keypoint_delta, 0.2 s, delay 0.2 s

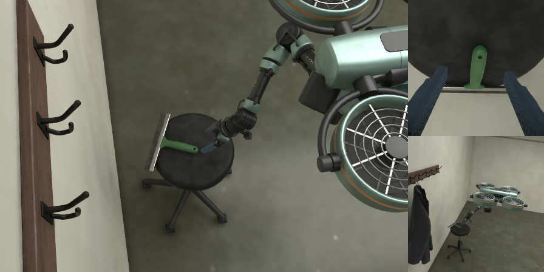R 94 1442 647, -46 89 7, -22 -4 -97, 74. Camera 2102, 5 91 42, 100 -6 0

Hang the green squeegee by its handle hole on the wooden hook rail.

R448506508556519482558522496
